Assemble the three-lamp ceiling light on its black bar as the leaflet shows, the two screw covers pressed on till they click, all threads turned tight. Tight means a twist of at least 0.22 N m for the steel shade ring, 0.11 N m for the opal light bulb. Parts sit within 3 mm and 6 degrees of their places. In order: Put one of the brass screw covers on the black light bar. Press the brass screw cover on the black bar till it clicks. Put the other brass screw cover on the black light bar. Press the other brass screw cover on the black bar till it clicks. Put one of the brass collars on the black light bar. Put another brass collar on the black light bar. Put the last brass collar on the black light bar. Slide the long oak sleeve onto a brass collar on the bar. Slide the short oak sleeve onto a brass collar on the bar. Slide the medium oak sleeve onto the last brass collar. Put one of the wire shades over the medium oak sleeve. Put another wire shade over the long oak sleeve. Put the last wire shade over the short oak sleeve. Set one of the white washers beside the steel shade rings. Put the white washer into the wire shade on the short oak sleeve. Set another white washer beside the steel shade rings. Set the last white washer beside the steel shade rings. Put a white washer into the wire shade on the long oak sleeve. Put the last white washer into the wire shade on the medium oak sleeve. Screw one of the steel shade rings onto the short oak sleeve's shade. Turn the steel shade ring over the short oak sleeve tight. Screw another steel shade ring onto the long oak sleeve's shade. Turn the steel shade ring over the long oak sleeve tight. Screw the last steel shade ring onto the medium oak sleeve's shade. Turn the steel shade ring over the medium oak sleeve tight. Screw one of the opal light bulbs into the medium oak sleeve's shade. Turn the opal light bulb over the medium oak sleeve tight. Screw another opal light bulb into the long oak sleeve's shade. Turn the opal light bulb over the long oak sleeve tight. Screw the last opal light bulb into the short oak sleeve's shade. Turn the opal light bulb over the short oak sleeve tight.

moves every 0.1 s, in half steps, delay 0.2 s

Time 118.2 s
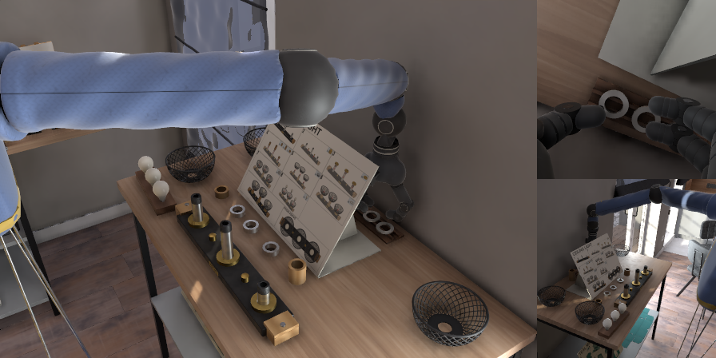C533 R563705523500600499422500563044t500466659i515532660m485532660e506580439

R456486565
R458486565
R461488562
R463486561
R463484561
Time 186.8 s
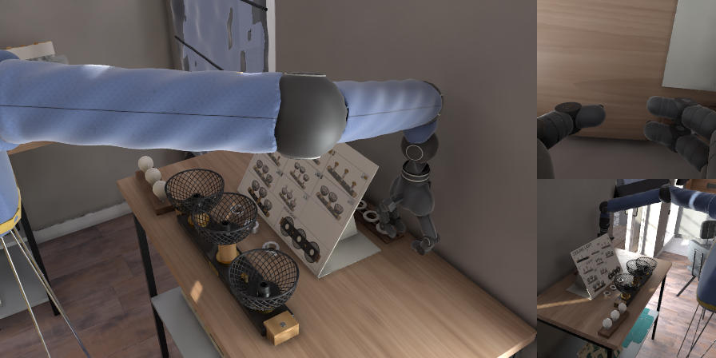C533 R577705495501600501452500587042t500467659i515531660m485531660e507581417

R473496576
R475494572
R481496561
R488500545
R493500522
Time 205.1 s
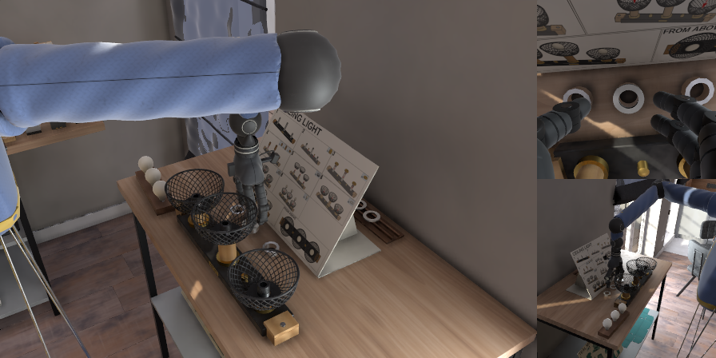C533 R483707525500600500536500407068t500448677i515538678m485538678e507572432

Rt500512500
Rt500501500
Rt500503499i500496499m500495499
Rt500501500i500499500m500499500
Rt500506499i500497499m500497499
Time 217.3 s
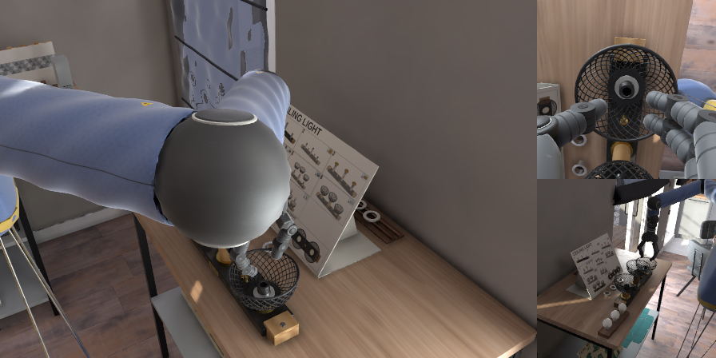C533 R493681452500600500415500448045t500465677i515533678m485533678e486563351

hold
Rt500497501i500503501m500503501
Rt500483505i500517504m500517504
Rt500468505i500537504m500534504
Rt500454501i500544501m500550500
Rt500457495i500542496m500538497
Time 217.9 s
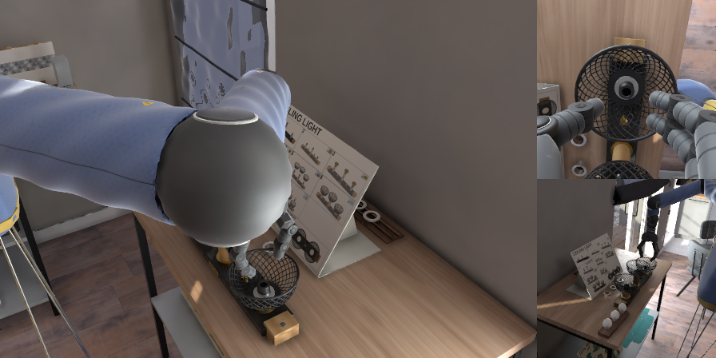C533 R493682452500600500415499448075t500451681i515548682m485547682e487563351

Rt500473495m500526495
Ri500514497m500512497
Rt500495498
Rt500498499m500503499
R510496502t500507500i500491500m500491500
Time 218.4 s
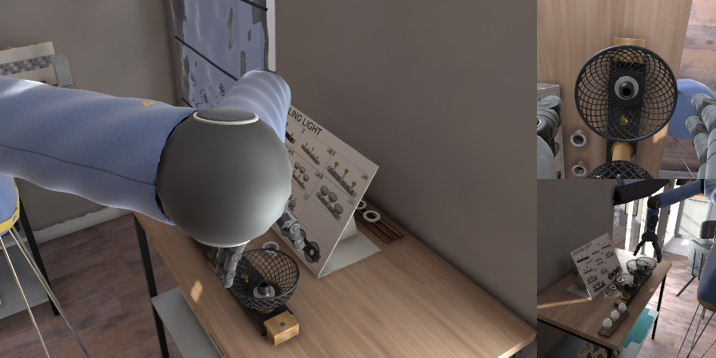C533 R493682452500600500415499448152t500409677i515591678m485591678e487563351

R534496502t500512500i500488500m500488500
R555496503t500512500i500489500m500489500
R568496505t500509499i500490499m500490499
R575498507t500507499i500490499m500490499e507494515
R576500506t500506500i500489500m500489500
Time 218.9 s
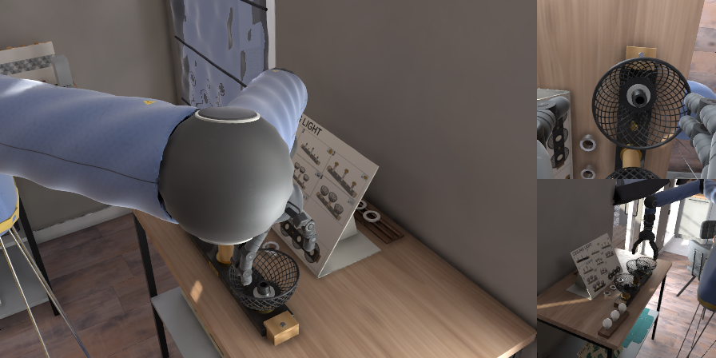C533 R504681453499600500415499448133t500421677i515577679m485577679e487563353

R575502504500504497500t500506500i500488500m500488500
R572506504500510497500t500507500i500488500m500488500
R575510504500520497500t500507500i500488500m500488500
R575512504502534499500t500508500i500488500m500488500
R572514507502544499500t500508500i500488500m500488500e514508525
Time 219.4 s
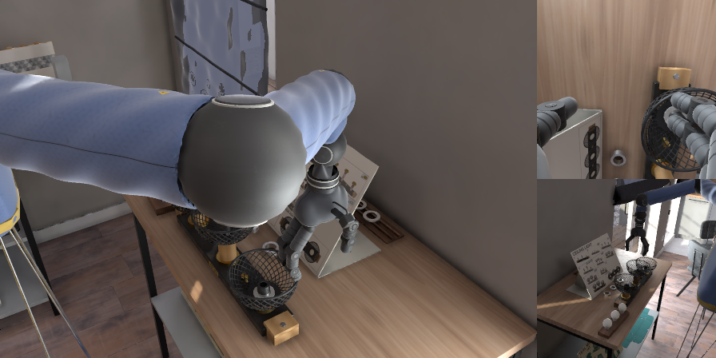C533 R526684454499600500411499455105t500432677i515560678m485559678e491563359

R570516511502546499500t500509500i500488497m500488497e516508531
R570516516503546497500t500509500i500488491m500488491e517512535
R568520521503546497500t500510500i500488486m500488486
R565522526502546499500t500509500i500488485m500488485
R563524533500546497500t500511496i500496493m500496493
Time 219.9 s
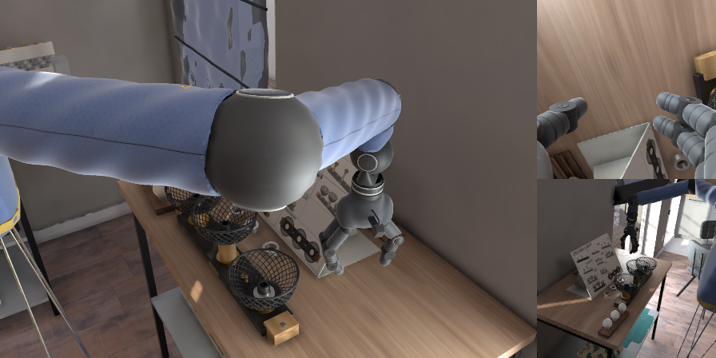C533 R548690458499600502400499501070t500446677i515538668m485538668e495565368

R560524538502546496500t500512490i500497495m500497495
R555524542503546497500t500512485i500498498m500498498
R552524545503546497500t500512486i500497498
R552526548502546496500t500507497i500499499m500499499e521528567
R547524552502546496500t500497502i500499500m500499500e520528570
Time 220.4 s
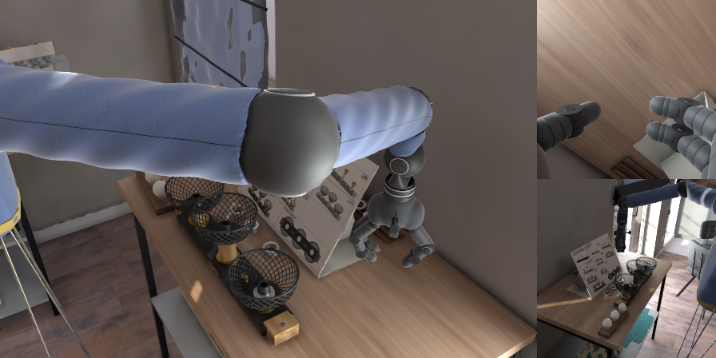C533 R565698469501600503410499544045t500464661i515532660m485532660e502573384

R543524556500546497500t500499498e519536577
R538524560500546497500t500501495e513536579
R532520565502546496500t500501497e511532577
R522514571502542496500t500501499i500498499m500498499e509530577
R506516574500532497500t500502500i500499500m500500499e504532575
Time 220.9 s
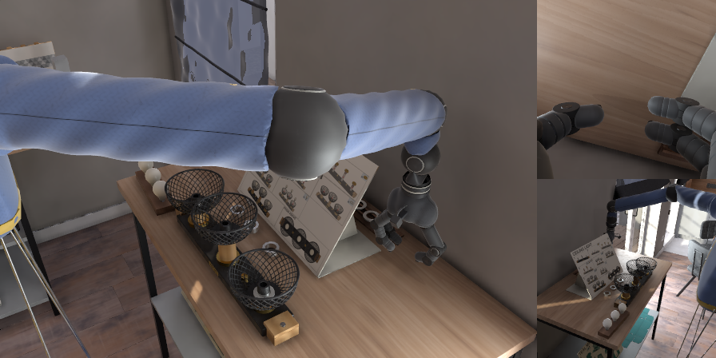C533 R577705485503600503438500578045t500464659i515532660m485532660e506579404

R493508577500522497500t500501499m500499499
R480500578t500502499i500498500m500498500
R469498574t500504498i500497499
R468494573t500501500i500501500m500501501
R468494573
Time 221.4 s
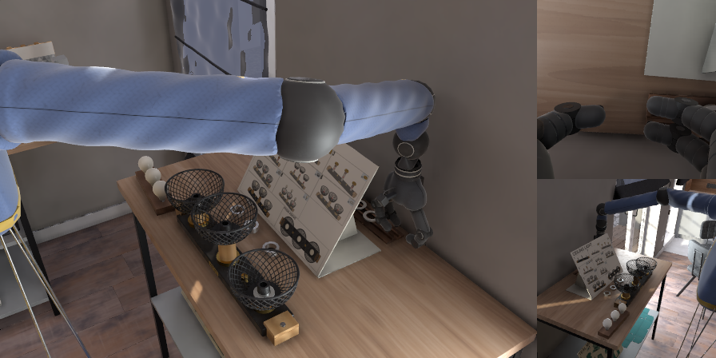C533 R575707504505600503449500586040t500467659i515530660m485530659e507584421

R469494571
R471494570e497504561
R472492566
R476492558
R478498545
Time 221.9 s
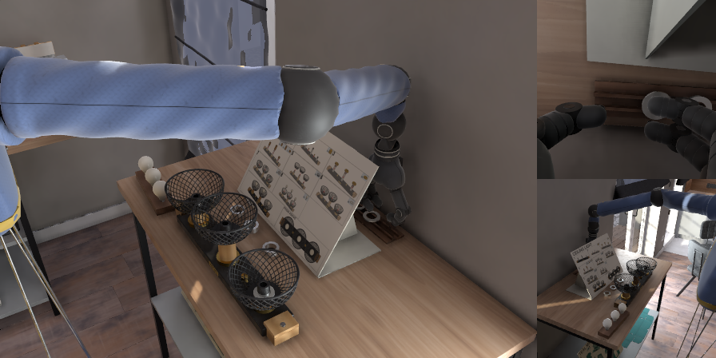C533 R567706523505600502448500586042t500467659i515531660m485531660e507585435

R485500529
hold
hold
hold
hold
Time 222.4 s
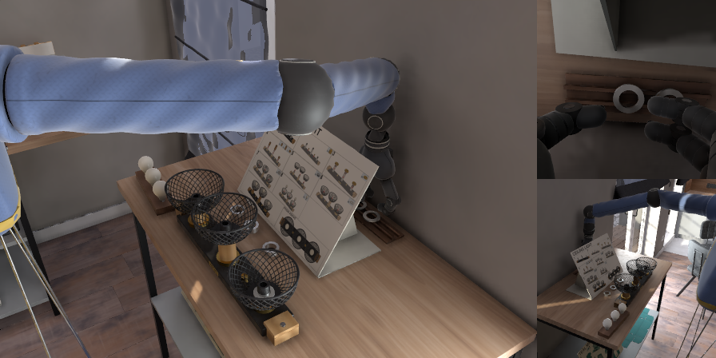C533 R565707530505600502448500586042t500467659i515531660m485531660e506585440

hold
R497514503
R497530503
R496538501
R496536501502500499500
R496530501
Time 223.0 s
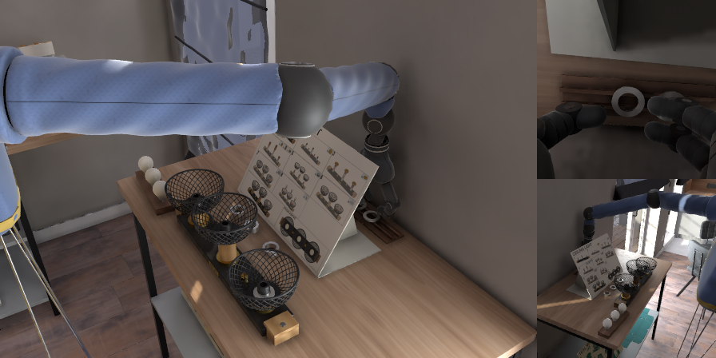C533 R565711530505600503448500586042t500467659i515531660m485531660e506589441

R497518500
hold
hold
hold
hold
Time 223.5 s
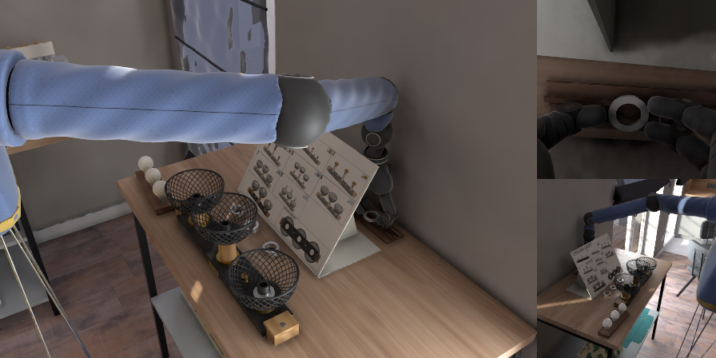C533 R565717530505600503448500586042t500467659i515531660m485531660e505592441

Rt500506500i500495500m500495500
hold
R497498500m500495500
Rt500500499i500495501m500499500
Rt500499499i500499500
Rt500501498i500498499m500497498
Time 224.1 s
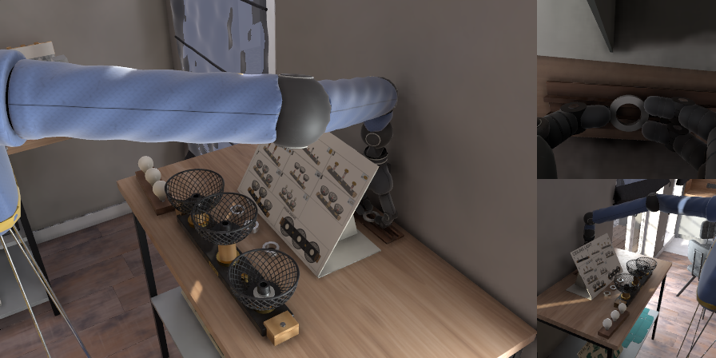C533 R565717530505600503448500586034t500471659i515527660m485528661e505592441

Rt500504498i500498498m500496498
Ri500498499
Rt500505499i500497500m500495499
hold
R496498501i500497499
Rt500505498
hold
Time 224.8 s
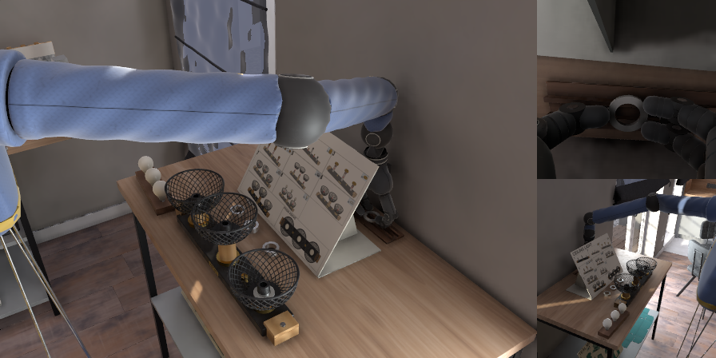C533 R565717530505600503448500586034t500470659i515527660m485527660e505592441

hold
R493484504
R487470509
R473464521
R456468535
R449472552
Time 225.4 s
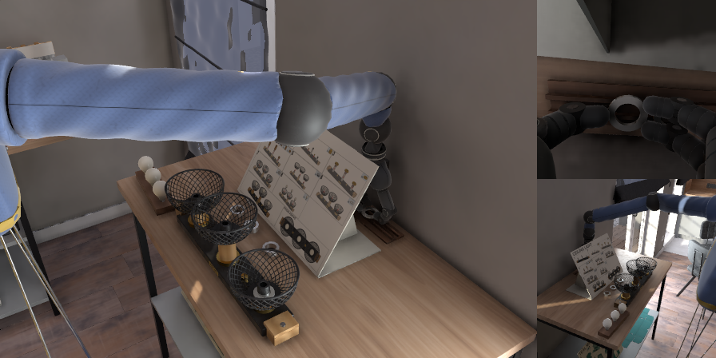C533 R562713532505600503448500586034t500470659i515527660m485527661e506590441

R447476564
R451480569
R458484565e490498562
R461488565
R461488565
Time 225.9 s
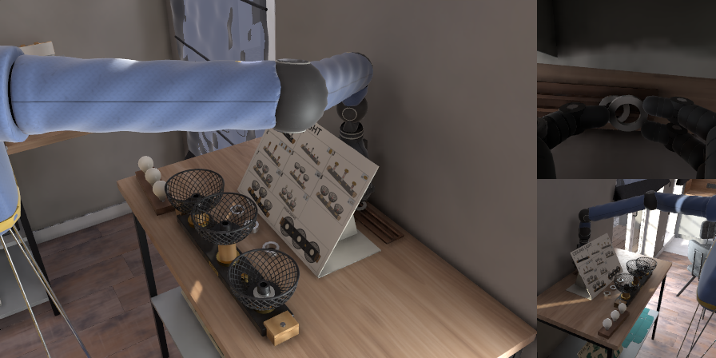C533 R549707551505600503448500586034t500470659i515527660m485527661e504588451

R464490565
R464490565
R466492564e479496568
R466490564e478478572
R466490561e477484565
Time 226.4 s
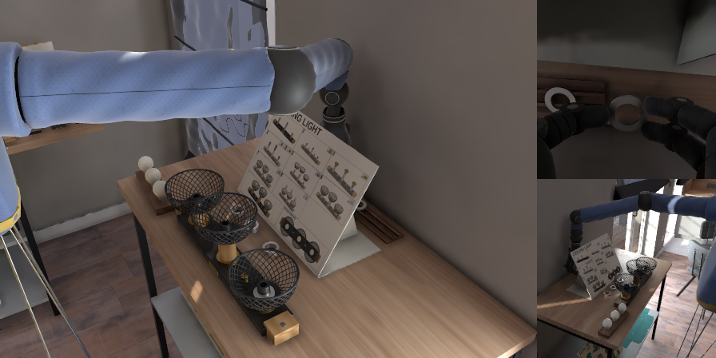C533 R539706568505600503448500586034t500470659i515527660m485527661e500588467

R468492554
R471496549
R471496546
R467498547
R464500553
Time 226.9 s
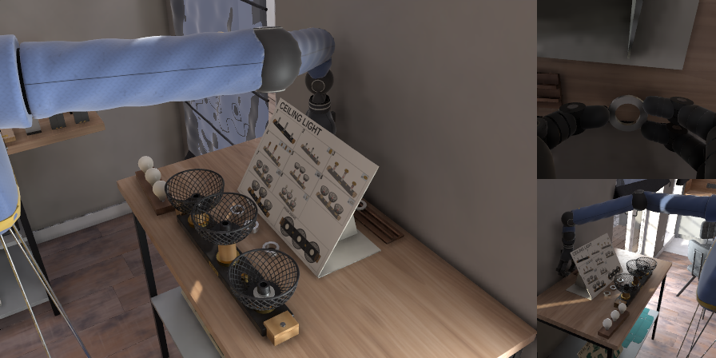C533 R532705582505600503448500586034t500470659i515527660m485527661e495586481

R459502554
R456504554
R454508553
R453512546e468514552
R443514541e472512540
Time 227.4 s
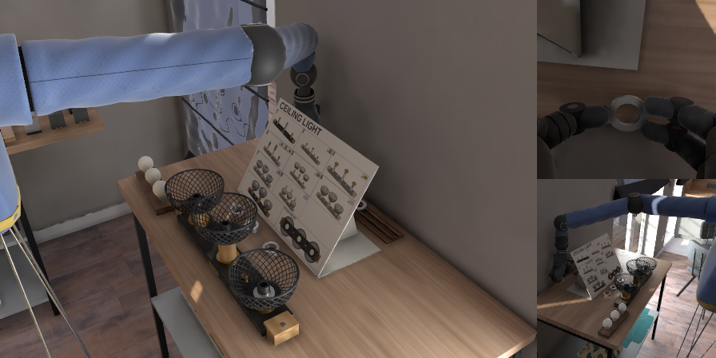C533 R522707597505600503448500586034t500470659i515527660m485527661e488589494

R434514536502496499500
R422510520502480499500
R410504506500458500500
R408496492500434500500
R411490482500416500500e516472481
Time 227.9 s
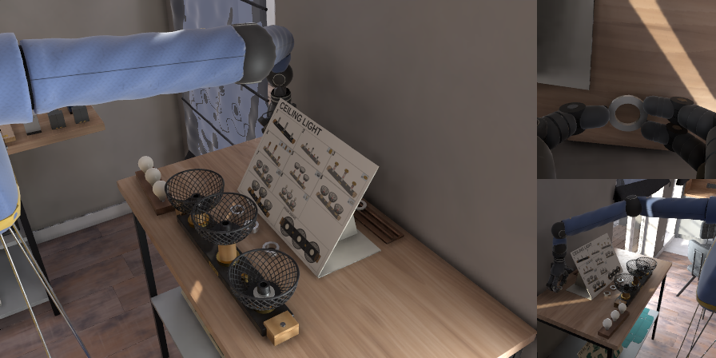C533 R503710604505600504435500576034t500470659i515527660m485527661e485589498

R416486473500412500500e517464477
R417486468500412500500e514460480
R419482464500410500500
R415484460498404501500e511472480
R417482450498400501500e516474476
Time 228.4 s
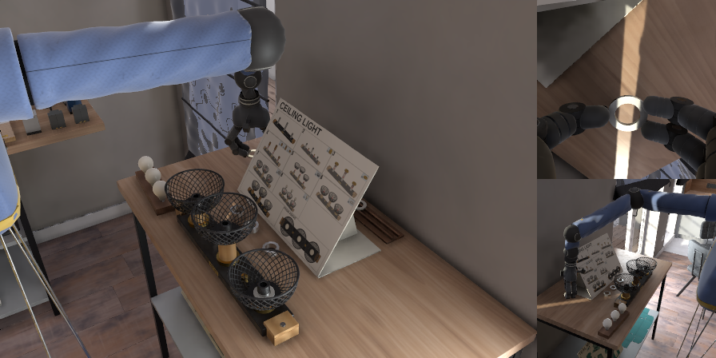C533 R477707596501600507400502495034t500470659i515527660m485527661e490578492

R428482435498398501500e518460469
R460486421500398503500e520454456
R495488412500400503500e521450450
R519496412498404501500
R533496419498410501500
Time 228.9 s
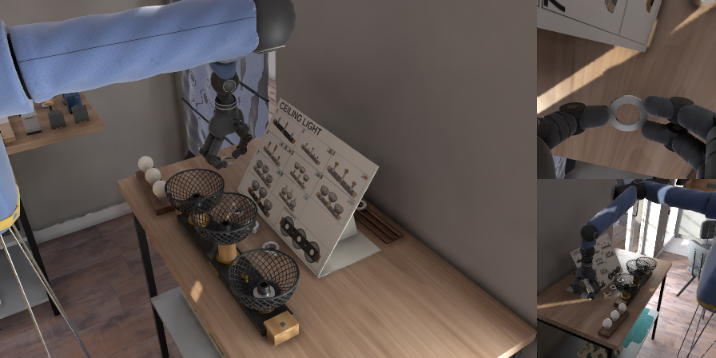C533 R466704578495600506439501420034t500470659i515527660m485527661e495566481

R530504421497414503500
R527502424498420501500
R519504421498444501500e512474458
R515508416499476498500e515484447
R510506426
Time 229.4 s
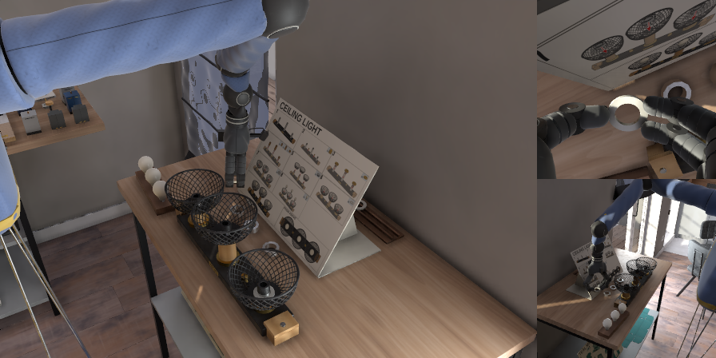C533 R474706553492600500512501401034t500470659i515527660m485527661e499555469

R504506441498500501500
R501504467
R498500489
hold
hold
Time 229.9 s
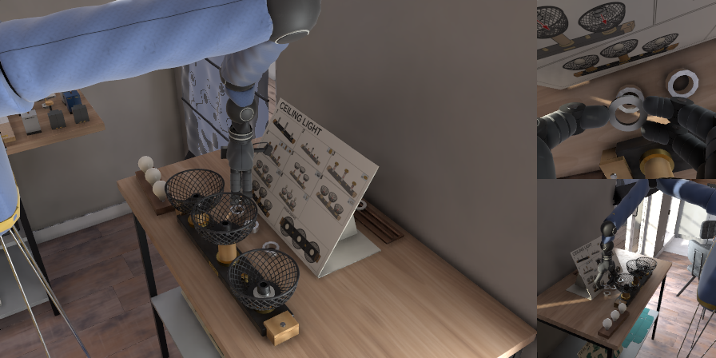C533 R475707542492600500513501401034t500470659i515527660m485527661e502555458

R496512498
R493528495
R493536495e508548493
R494536500e511558485
R497530500e508546491
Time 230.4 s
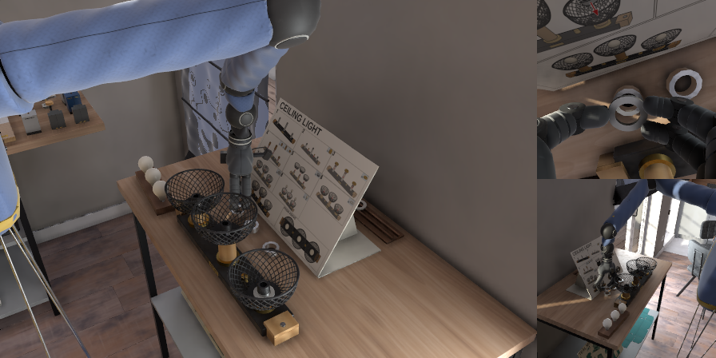C533 R474712542492600499513500401034t500470659i515527660m485527661e502560458

R497518503e501526502
R496508501
hold
Rt500504499i500496499m500494498
hold
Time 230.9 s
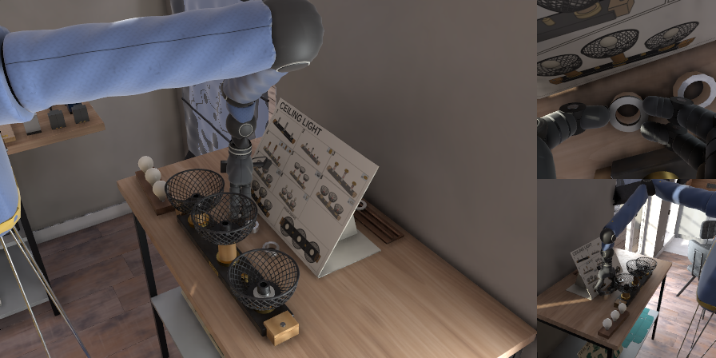C533 R474717542492600499513500401033t500471658i515526659m485527660e503566458

Ri500497499m500496498
Rt500501500i500499500m500499500
Rt500499500i500501500m500501500
Rt500498499i500503500m500503500
Rt500496500i500504500m500504500
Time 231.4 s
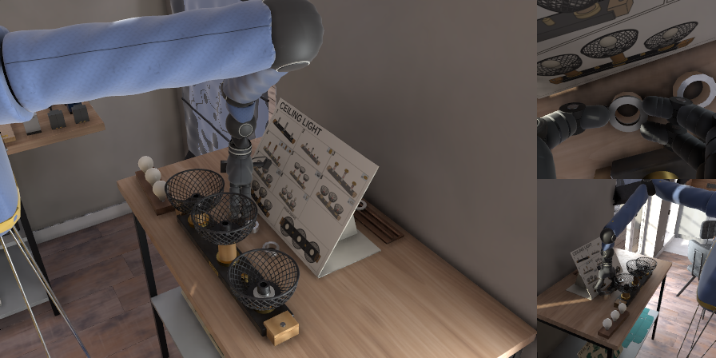C533 R474717541492600499513500401033t500470659i515526659m485527660e503566458

Rt500497500i500504500m500504500
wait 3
Ri500501501
R497496500
R497490500
R497482503t500501500
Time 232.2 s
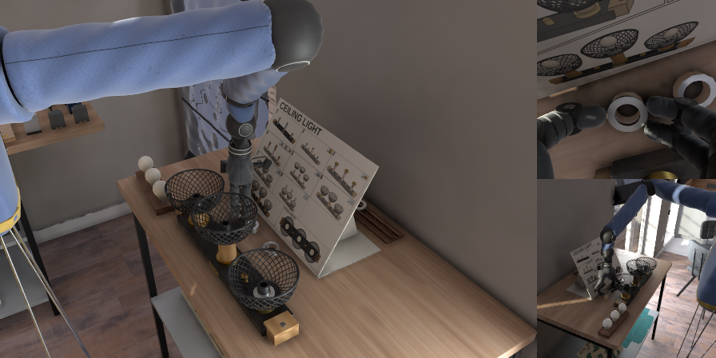C533 R474717541492600499513500401041t500467659i515530660m485531661e503566458

R502468514
R506458529
R502456548
R492462567t500499500i500501500
R482472577
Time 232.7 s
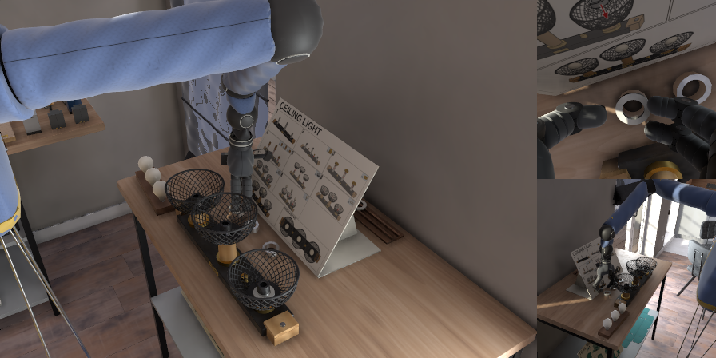C533 R475710546492600500512501401041t500468659i515531660m485531661e502561461

R471482580500508500500
R471490580500542500500e483522554
R480494581502578499500
R487496586500594497500
R489498589500600500500
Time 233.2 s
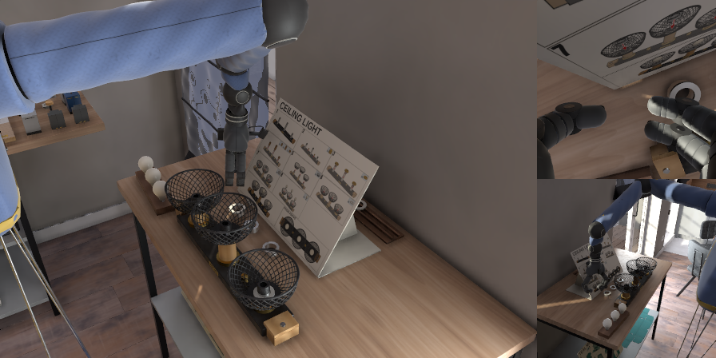C533 R470705567492600501490500400042t500467659i515532660m485531661e497565476

R499498591500602500500
R513502589500602497500e475550553
R534506582500600497500e474546549
R550508570502600499500e477548541
R563512554502600499500
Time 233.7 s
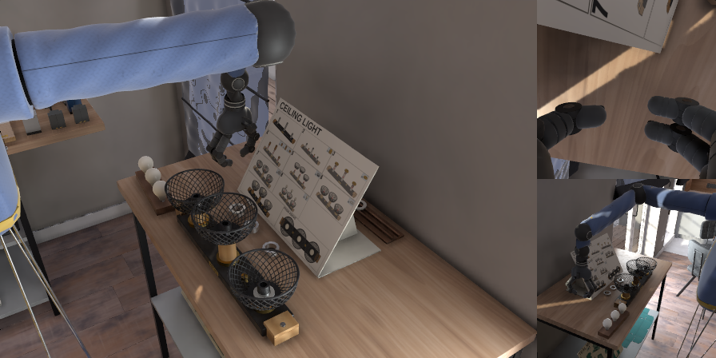C533 R472705592496600506413499451042t500467659i515532660m485531661e491579489

R573512542500596497500
R577514531499596498500
R583512523500598497500
R586508513500598497500
R588502501500594497500
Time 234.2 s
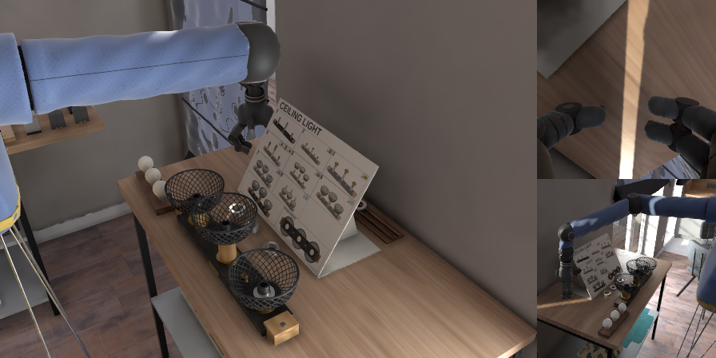C533 R492709605502600505409499542042t500467659i515532660m485531661e485591497

R588496485500564497500e491512511
R580490473500530497500e502496499
R571482463
R556482454
R548480451e522474470
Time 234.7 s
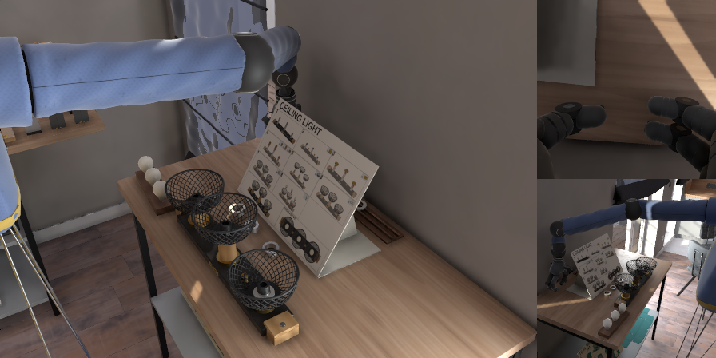C533 R515709602505600503449500586042t500467659i515532660m485531661e485593497

R542480451e521468466
R539482450e521480466
R536488447
R532490448
R529494448
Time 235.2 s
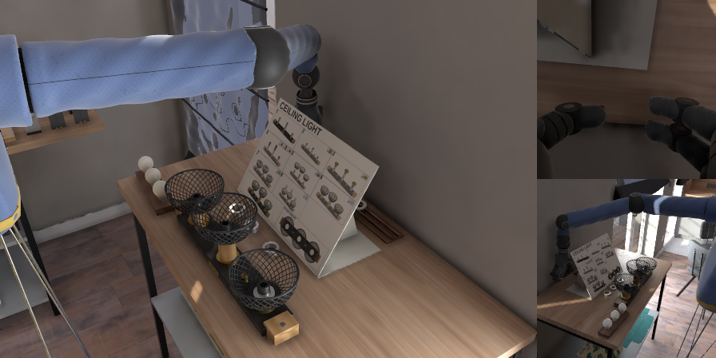C533 R528705588506600503448500586042t500467659i515532660m485531661e493587485

R523500451
R523502451
R524504445
R524506439
R527508437e515504456
